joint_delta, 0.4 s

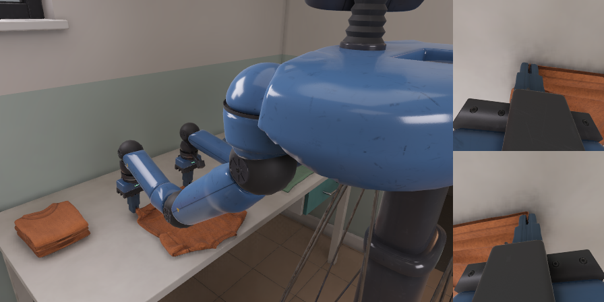R joints -9 43 63 0 -100 8, 683 -125 830, 9 1 -100, 0 -100 -1, 3. L joints -9 43 63 0 -100 9, 683 122 830, 9 -1 -100, 0 -100 1, 3. Torso joints 581. Base. Camera -216 633 1484, 62 -68 -40, -73 -68 2

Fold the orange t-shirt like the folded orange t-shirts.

R503502485496578501497 L502502486491580493497 B500500500
